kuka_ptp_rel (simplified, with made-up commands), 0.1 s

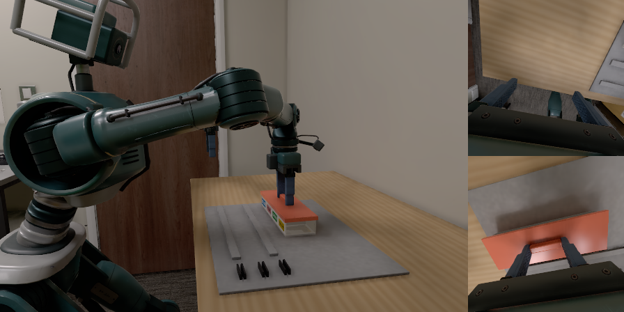R joints 104 16 -105 80 -75 82 -118, 507 -44 66, 1 -1 -100, 0 -100 1, 59. L joints 102 70 -79 125 -74 105 -123, 344 282 146, 0 0 -100, 0 -100 0, 110. Torso joints 267. Base. Camera 258 -800 305, 15 98 -16, 99 -16 -2

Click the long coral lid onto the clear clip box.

R: PTP_REL {A1 -0.42, A2 -0.07, A3 -0.17, A4 -0.10, A5 -0.27, A6 -0.33, A7 -0.02}
R: GRIP(49.1)
L: PTP_REL {A1 -0.04, A2 -0.06, A3 -0.04, A4 -0.12, A5 -0.05, A6 -0.01, A7 -0.06}
